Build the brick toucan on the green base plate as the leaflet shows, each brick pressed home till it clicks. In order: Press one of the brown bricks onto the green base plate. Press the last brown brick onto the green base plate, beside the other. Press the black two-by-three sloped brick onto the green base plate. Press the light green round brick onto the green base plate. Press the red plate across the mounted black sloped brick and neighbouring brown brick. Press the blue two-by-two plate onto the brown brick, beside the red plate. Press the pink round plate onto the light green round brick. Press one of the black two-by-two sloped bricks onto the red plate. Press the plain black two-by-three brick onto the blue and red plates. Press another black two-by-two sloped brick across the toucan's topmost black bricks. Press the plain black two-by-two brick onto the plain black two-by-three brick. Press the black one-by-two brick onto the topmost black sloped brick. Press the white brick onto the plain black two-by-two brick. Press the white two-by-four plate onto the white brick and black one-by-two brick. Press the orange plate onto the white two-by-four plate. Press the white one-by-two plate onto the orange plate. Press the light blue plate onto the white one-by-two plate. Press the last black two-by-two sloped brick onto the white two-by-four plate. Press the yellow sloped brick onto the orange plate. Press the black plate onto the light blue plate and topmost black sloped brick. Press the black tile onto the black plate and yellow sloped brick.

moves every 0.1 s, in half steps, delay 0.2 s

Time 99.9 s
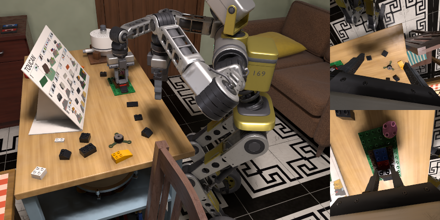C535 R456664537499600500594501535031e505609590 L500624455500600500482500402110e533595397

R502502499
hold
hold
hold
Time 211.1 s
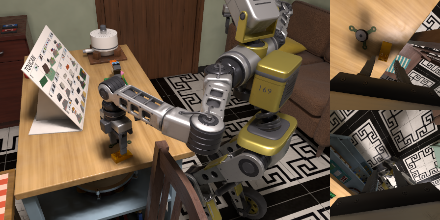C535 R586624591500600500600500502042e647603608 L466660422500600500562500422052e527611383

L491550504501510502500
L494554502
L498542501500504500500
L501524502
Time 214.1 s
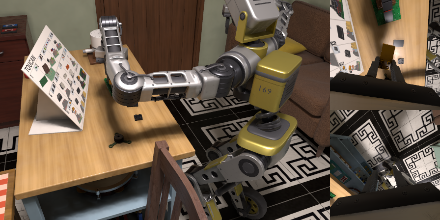C535 R586624591500600500600500502042e648602608 L454639503500600500600500495031e474605441

L481488625501466502500e507468624
L481492625501468502500
L481498615501474502500
L484506601501480502500
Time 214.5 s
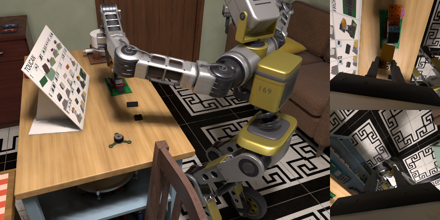C535 R586624591500600500600500502042e648602608 L450636527500600499598500519031e474599461

L487518573501486502500
L491526544501492502500
L493520519
hold
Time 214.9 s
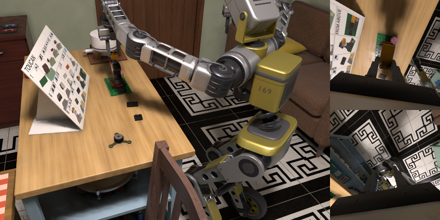C535 R586624591500600500600500502042e648602608 L447638549500600499594500535031e482599489

hold
L500500500
hold
L500500500500498500500
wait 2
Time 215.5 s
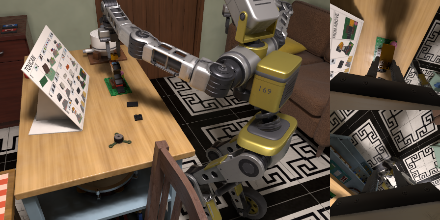C535 R586624591500600500600500502042e648602608 L446640551500600500593500536031e482599490

L499508503485500503500
L500516504473498506500
L503516505476498506500
L500510500485500507500
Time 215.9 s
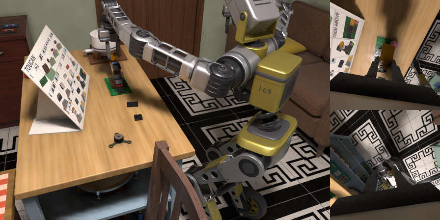C535 R586624591500600500600500502042e648602608 L446640551499600496593502536031e484599493

L498508497
L499508498
L497506499
L496502498
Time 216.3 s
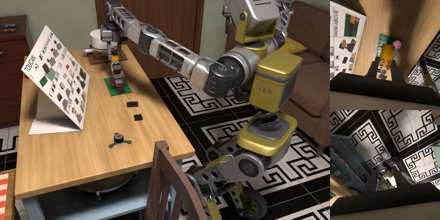C535 R586624591500600500600500502042e648602608 L446643551495598483593511536031e490600502

L497502495
L500502493
L501504497508500497500
L500504500516498495500
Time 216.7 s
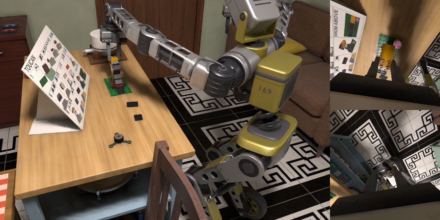C535 R586624591500600500600500502042e648602608 L446644551495599484593511536031e489601501

L500506500520498494500
L501510497522500493500
L501524494513500494500
L503536493501500494500
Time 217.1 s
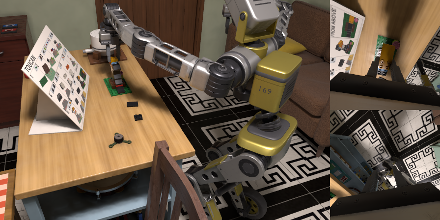C535 R586624591500600500600500502042e648602608 L446644550498600493593505538031e483601493

L503538493
L501530494
L501518497496500498500
L500504500499500498500
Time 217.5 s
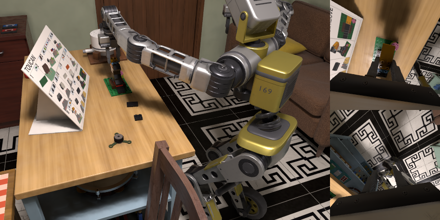C535 R586624591500600500600500502042e648602608 L446646550500600500593500538031e480602487

L500502500
hold
hold
hold
L500502500500500500511
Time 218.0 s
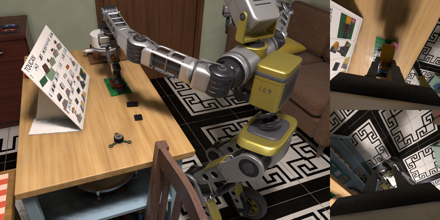C535 R586624591500600500600500502042e648602608 L446646550500600500593500538031e480602487

hold
hold
hold
L500494500
